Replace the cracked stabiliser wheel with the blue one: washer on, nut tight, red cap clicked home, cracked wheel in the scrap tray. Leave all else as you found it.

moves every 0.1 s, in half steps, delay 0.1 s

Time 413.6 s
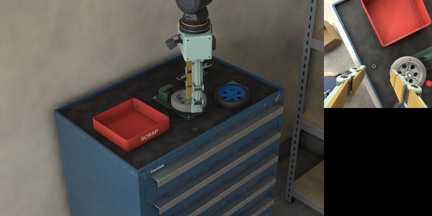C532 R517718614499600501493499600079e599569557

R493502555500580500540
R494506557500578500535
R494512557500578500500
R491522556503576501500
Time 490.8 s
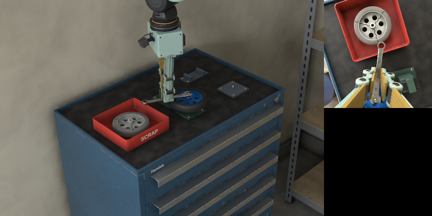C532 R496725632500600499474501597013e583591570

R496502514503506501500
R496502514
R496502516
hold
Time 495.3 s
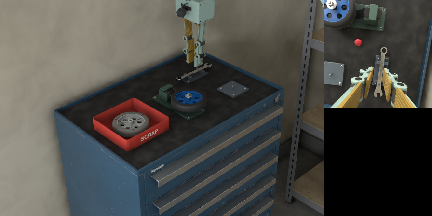C532 R522724692499600501435499576029e596610603

R491498398
R492524412
R494542430
R497546460
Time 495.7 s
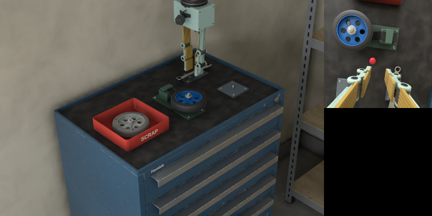C532 R520724671499600502435498576040e596595590

R500536484
R499520498
hold
R500500500
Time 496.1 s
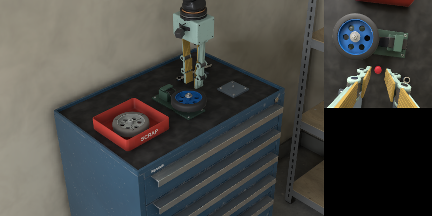C532 R519731666500600501435499576040e594596589

hold
R500502500
R500512500
R500524500
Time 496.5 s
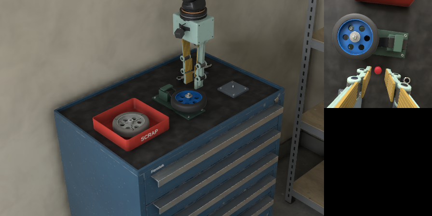C532 R519732666500600500435500576040e594596589

R500532500
R500532500
R500528500
R500524500
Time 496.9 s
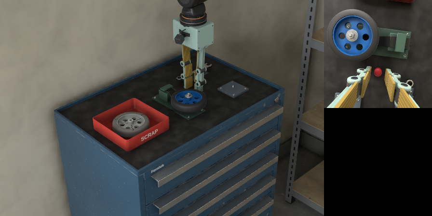C532 R519737666500600500435500576040e593599591

R502514499
hold
hold
R500500500500500500460
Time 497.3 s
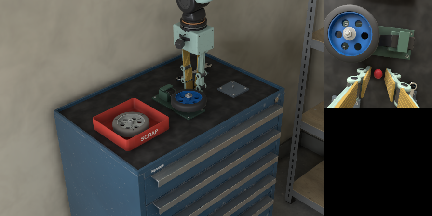C532 R520741666500600500435500576040e592600591

hold
hold
hold
hold
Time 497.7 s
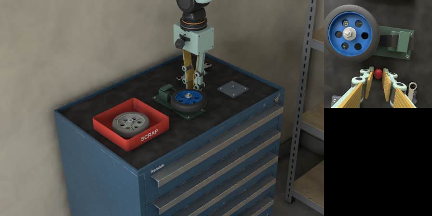C532 R520741666500600500435500576023e592600591

hold
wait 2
R500486500
R500468500
R500440496
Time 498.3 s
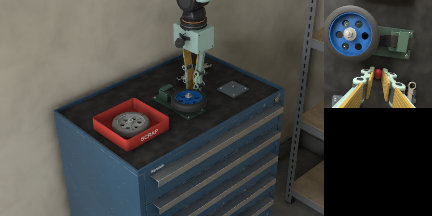C532 R520739666500600500435500576022e593599591

R497422488
R493410469
R490418450
R484446426
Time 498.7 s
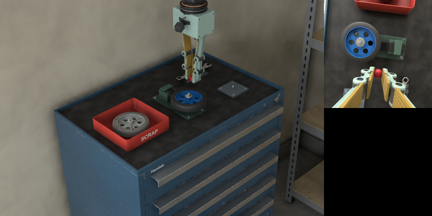C532 R519722661499600501435499576022e596591586

R480476410
R479498408
R483508420
R490518450
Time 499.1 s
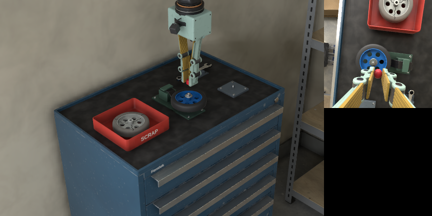C532 R515718643500600502435499576022e596582574

R497522479
R501518497
hold
hold
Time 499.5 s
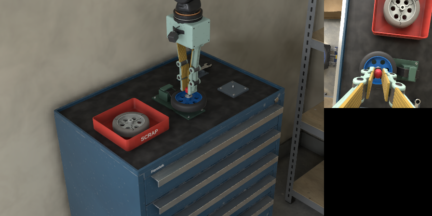C532 R514722638500600500435500576022e594581572

R500498500
hold
R499504498
R499510498
R500514500
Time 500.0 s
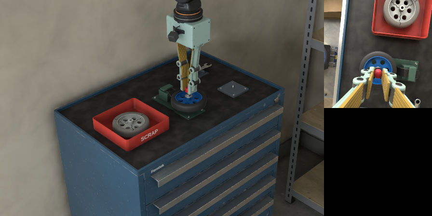C532 R514721638500600500435500576022e594581572

R500514500
R500514500
R500514500
R500514500
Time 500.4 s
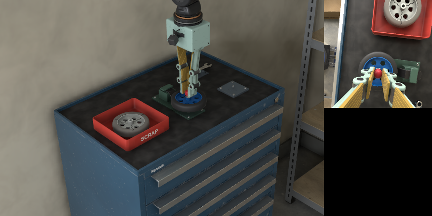C532 R514724638500600500435500576022e594583572

R498516501
hold
hold
hold
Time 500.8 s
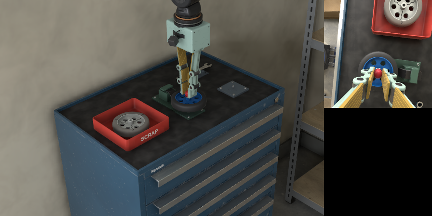C532 R514725638500600500435500576022e593583573

R500512500
R498508501
R498504501
R498500501500500500518
R500498500
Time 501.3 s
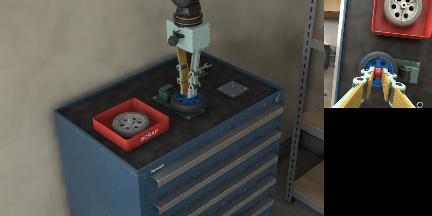C532 R514725638500600500435500576022e593583573

hold
hold
hold
hold
